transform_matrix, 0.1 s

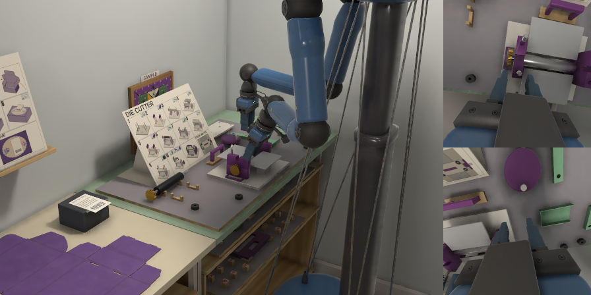R 449 -157 124, 0 0 -100, 0 -100 0, 38. L 301 89 125, 40 -1 -92, -2 -100 0, 38. Base. Camera -625 1845 1001, 47 -79 -39, -86 -52 1
right matrix: 1.000 -0.002 0.003 0.449 -0.002 -1.000 0.000 -0.157 0.003 0.000 -1.000 0.124; gripper: 0.038
left matrix: 0.916 -0.016 0.401 0.301 -0.014 -1.000 -0.007 0.089 0.401 0.001 -0.916 0.125; gripper: 0.038
base: 0.000 0.000 0.000

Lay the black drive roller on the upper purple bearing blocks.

right matrix: 1.000 -0.002 0.004 0.449 -0.002 -1.000 0.000 -0.157 0.004 0.000 -1.000 0.124
left matrix: 0.911 -0.250 0.328 0.296 -0.242 -0.968 -0.066 0.102 0.334 -0.019 -0.942 0.152
